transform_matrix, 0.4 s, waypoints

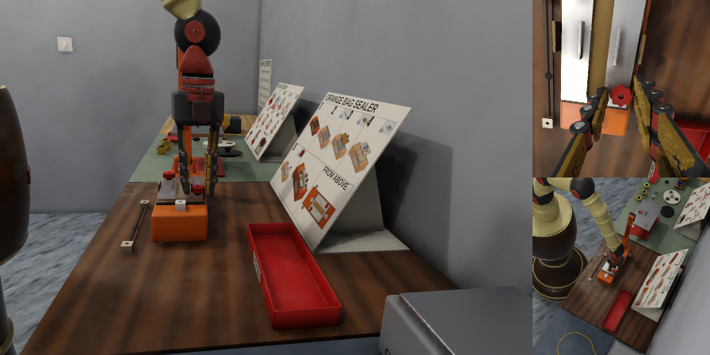R 492 -242 92, 0 0 -100, 98 -17 0, 31. Base. Camera 242 -908 312, 50 82 -28, 86 -51 5
matrix: 0.173 0.985 -0.003 0.492 0.985 -0.173 -0.003 -0.242 -0.004 -0.002 -1.000 0.092; gripper: 0.031
base: 0.000 0.000 0.000

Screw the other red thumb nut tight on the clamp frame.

matrix: -0.616 0.788 -0.001 0.492 0.788 0.616 -0.003 -0.242 -0.002 -0.003 -1.000 0.092
